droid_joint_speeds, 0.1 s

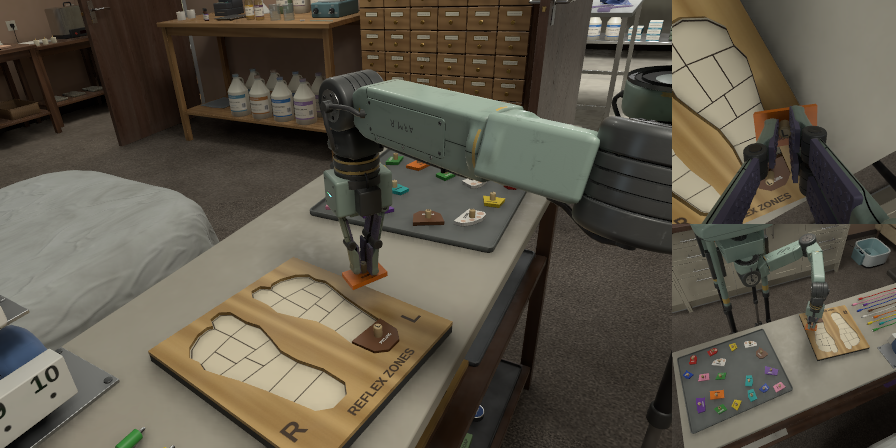R joints -88 105 83 117 73 89 13, 602 195 88, 0 -1 -100, -68 -73 0, 10. Torso joints 569. Base. Camera 313 778 503, 43 -77 -47, -89 -46 -7

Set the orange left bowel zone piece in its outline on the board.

[-0.24, -0.05, 0.12, -0.20, 0.08, 0.02, 0.07, 1.00, 0.000, 0.000, 0.000, 0.00]
